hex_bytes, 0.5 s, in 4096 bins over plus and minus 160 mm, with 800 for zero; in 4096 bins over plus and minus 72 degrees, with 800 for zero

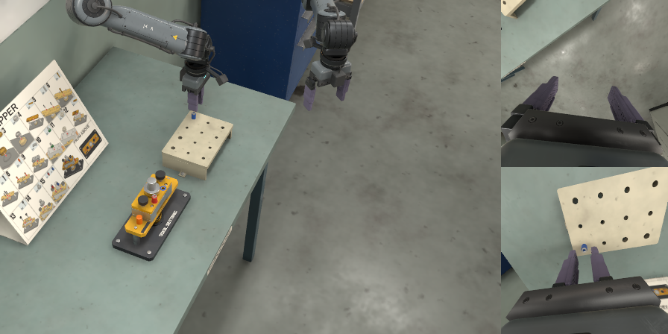R -50 1340 1554, 0 100 0, -35 0 -94, 26. L 298 1168 1405, 0 100 0, 88 0 47, 94. Base. Camera 1461, 6 72 70, 100 -8 0

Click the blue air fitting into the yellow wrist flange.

8037F39B3800800800B7F800800800800800800000800800800
